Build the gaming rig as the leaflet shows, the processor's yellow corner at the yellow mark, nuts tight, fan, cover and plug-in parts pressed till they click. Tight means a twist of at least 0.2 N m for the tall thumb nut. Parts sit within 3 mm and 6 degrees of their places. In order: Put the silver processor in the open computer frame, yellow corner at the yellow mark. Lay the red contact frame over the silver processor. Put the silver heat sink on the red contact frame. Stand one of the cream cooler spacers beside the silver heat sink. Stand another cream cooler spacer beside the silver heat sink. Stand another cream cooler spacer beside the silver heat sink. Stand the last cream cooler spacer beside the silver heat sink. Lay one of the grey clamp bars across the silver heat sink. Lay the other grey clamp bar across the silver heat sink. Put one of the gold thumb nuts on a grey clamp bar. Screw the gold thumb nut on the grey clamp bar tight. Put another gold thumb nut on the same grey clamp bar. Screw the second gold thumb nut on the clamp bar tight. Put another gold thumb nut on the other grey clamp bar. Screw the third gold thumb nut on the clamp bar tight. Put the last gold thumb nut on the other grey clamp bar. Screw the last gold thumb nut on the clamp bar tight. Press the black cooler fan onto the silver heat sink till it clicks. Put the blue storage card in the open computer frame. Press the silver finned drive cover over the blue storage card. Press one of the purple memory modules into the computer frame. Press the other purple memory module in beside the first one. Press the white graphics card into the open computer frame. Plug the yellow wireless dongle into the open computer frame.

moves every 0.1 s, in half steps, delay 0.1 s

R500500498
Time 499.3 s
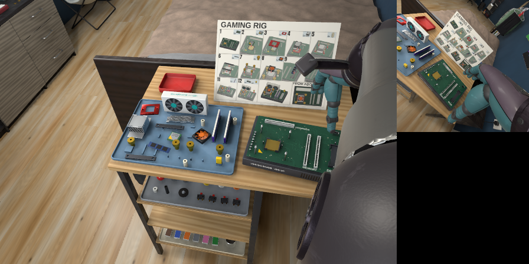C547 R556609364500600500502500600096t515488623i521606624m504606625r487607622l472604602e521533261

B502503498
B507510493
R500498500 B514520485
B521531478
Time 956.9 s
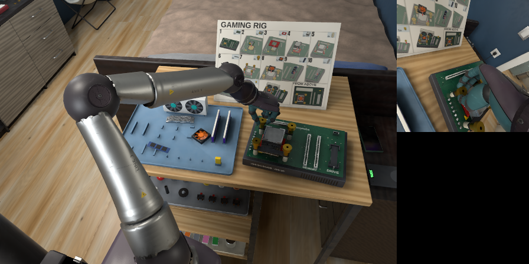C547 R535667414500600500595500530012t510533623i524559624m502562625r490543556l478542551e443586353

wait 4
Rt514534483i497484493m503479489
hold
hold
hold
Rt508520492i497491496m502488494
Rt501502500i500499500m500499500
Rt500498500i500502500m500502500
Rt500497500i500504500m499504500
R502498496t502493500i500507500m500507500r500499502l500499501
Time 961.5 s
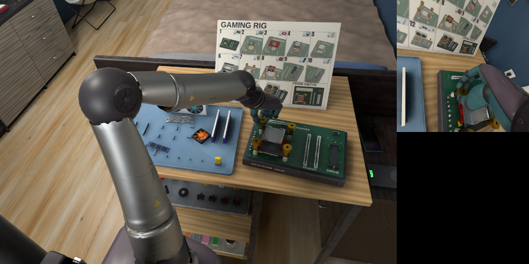C547 R535667414499600500581501558012t514534623i525557623m506565625r490541557l478542551e456576343

hold
R506498494500512500500
hold
hold
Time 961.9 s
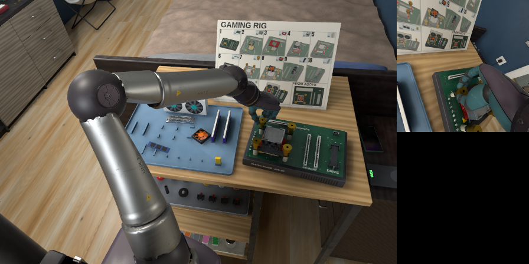C547 R535667415500600500591500542013t513533623i524557624m509565625r490543556l478542551e448581348

Rt510534483i497489496m496478490
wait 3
R505498492
hold
Rt511534483m495477489
hold
hold
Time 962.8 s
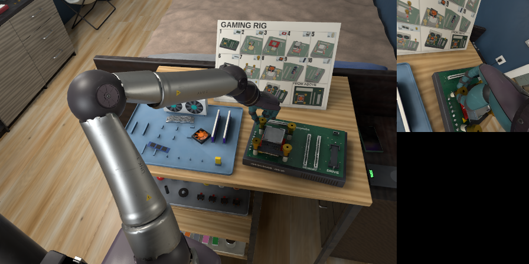C547 R535667415500600500591500542013t514533623i523558624m507565625r490543556l478542551e448581348

Rm505485493
Ri497486494m506487493
Rt505522492i498491497m503490496
R503498498t499504499i499497499m498497499
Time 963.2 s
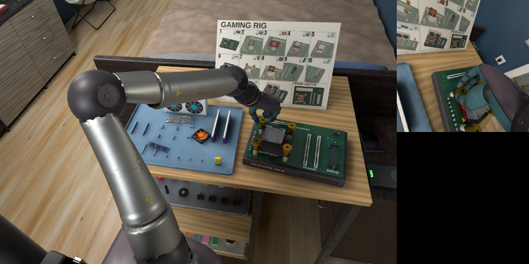C547 R535667414500600500591500542012t518534623i524560625m503561624r490543556l478542551e448581348

Rt498499500i500500499m496500500
Rt499497500i500503500m497503500
Rt500494500i500506500m498507500r500499501l500499501
Rt499493500i499507501m502508501r500499502
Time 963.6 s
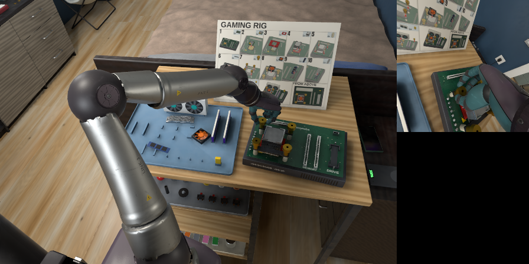C547 R536667414500600500591500541017t516530624i524562625m499562624r490543556l478542551e448581349

Rm504504501r500498506l500499504
Rt499498500i500502500m506501501r500499504l501497505
R501498497500492500500l501499506
R501500497500468500500m503500500r501498503
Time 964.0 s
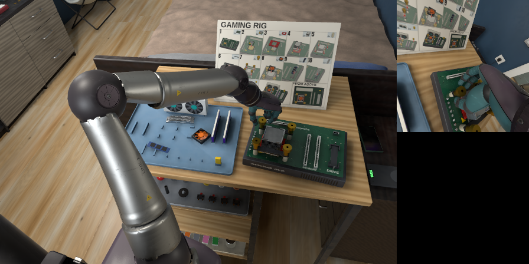C547 R536667414500600500591500541030t515524624i523569625m503569625r490541561l478540554e448581349

R502500496500446500500r500498503l500501503
R502500496502430499500m501500500r500499503
R502498496503426501500r500500502
R501496497503424501500l501499501
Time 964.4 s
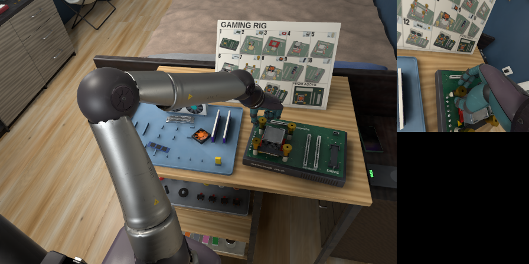C547 R536667414500600499579501562029t515524624i524568625m506569625r490539564l478540559e458576341

R501494497502432499500r500501501
R501494497502454499500r500501501
R499496498
hold
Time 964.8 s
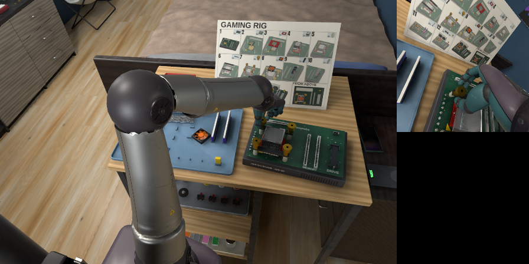C547 R536667414500600499549500587029t515524624i524568625m506569625r490540565l479539560e472572332

hold
hold
Rt500503500i500498500m500497500
Rt500511500i500489500m500488500
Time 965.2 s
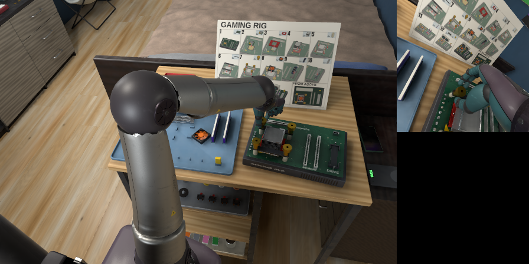C547 R536667414500600500546500589029t515524624i524568625m506569625r490540566l479539560e473572332

hold
Rt500509500i500495500m500495500
Rt501509497i499496498m500495497l500500499
Rt503524490i498490495m500488493r500500497l500500498
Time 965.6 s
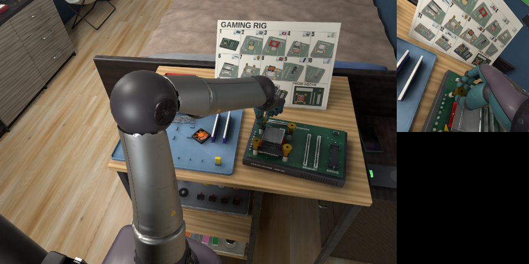C547 R536667414500600500547500589018t515530625i524562626m506562627r490540566l479539560e473572332

Rt504532486i497485494m499483491l501500497
Rt503525490i497488496m499486493r500500497
R499498498500502500500r500500497l501501497
R499498498500516500500t504528488i497487495m500485493r500500497
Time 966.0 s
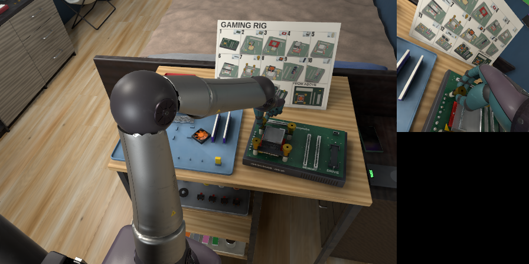C547 R536667414500600500546500589015t515532624i524561625m506562625r490540563l479539557e473572332

R501498497500534500500t505531486i498484494m500483492r500500497l500500498e462504518
R499498498500548500500t505535483i497482493m499481490r500500497l500500498
R499498498500554500500i497483493m499481490l500500498
R502498499500558500500t508534483r500501498l500501498
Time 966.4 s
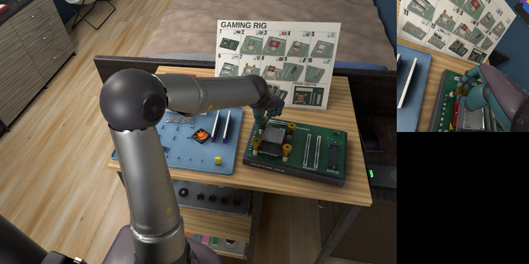C547 R536667414499600500562501578014t511533623i524560625m504562625r491540559l479539554e469572334

R503498498500558500500l500501498
R502498499500558500500
R502498499500558500500t513534484m498479490r499501499l500501499
R501498497500544500500
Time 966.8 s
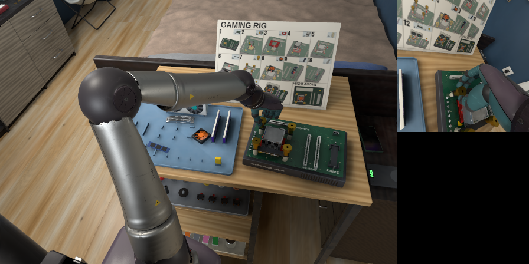C547 R536667414499600500584500554013t507533623i525559624m507563625r491541557l479541552e457576342

Rt517534484m498479489r499501499l500501499
Rm501482491r500501499
Rt518533484i495483493m503485492
hold
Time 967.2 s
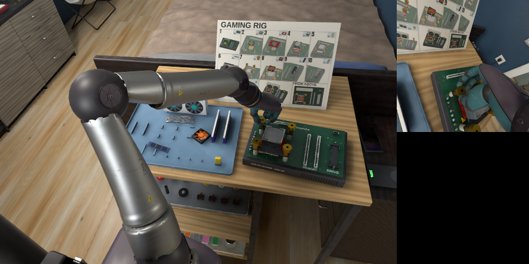C547 R536667413500600500591500541011t508534623i526561625m504559624r490542556l478542551e449580347

Ri495480491r500501500
hold
Rt516534483
hold
hold
Rt517534483
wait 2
Rt518534482i494478491
hold
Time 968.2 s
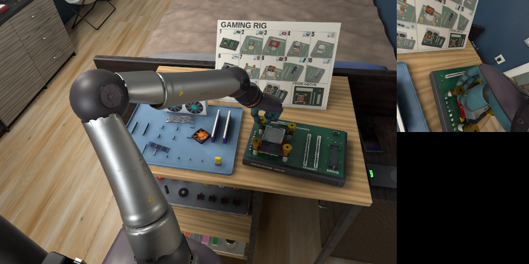C547 R537667413500600500591500541012t511533623i526562625m508558624r490543556l478542551e450580347

hold
Rt511522491i499486495m498493496
Rt500504499i502496499m499500500
Rt498498500i503501500m500503500
